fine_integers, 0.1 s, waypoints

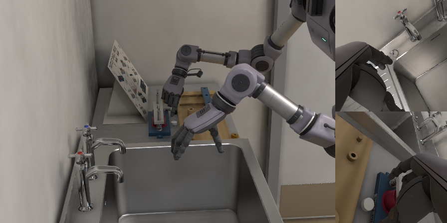R 550 -355 78, 21 -1 -98, 31 95 5, 58, tips 15 -3 124, 25 97 126, 5 44 74, -11 40 66, -27 38 59. L 520 425 293, 0 0 -100, -100 0 0, 96, tips 15 12 123, 26 -105 124, 5 -106 125, -16 -106 122, -40 -102 103. Base. Camera 634 1608 923, -3 -92 -40, -100 4 -3
55002,-35458,7780,4628,28954,298,5791,1507,-276,12418,2505,9669,12583,500,4360,7415,-1127,3963,6557,-2703,3754,5916,51989,42466,29282,-22211,22211,2,9600,1503,1198,12309,2592,-10542,12444,500,-10619,12530,-1612,-10634,12168,-3972,-10202,10319,0,0,0

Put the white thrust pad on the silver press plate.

55002,-35458,5280,4376,28994,324,3393,1512,1493,12418,2345,8032,12577,500,4370,7459,-1147,3960,6567,-2732,3741,5874,51981,42451,29275,-22205,22210,1,9600,1500,1195,12310,2592,-10541,12444,500,-10617,12531,-1612,-10633,12168,-3972,-10201,10319,67,-42,0
